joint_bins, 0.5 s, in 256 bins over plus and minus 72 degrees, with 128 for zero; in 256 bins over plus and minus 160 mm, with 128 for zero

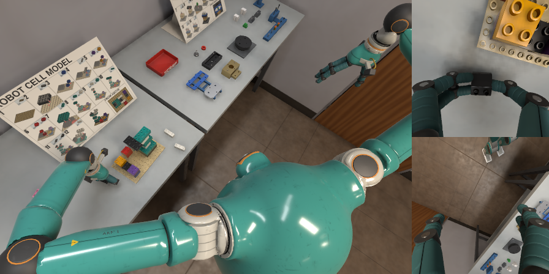R joints 105 102 -59 110 119 -113 -27, 334 -383 344, 1 0 -100, 40 92 0, 126, tips 0 -75 146, 12 74 147, -12 74 147. L joints 47 108 -65 111 -82 58 -111, 324 504 17, 0 0 -100, -62 -79 0, 26, tips 0 23 129, 12 -19 130, -12 -19 130. Torso joints 473. Base. Camera 26 295 875, 38 -24 -89, -32 -94 12

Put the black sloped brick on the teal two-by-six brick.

127 127 127 128 128 128 128 255 128 128 128 128 128 128 128 128 128 154 140 132 131 145 156 123 22 128 128 128 128 128 128 128 128 128 129 128 128 128
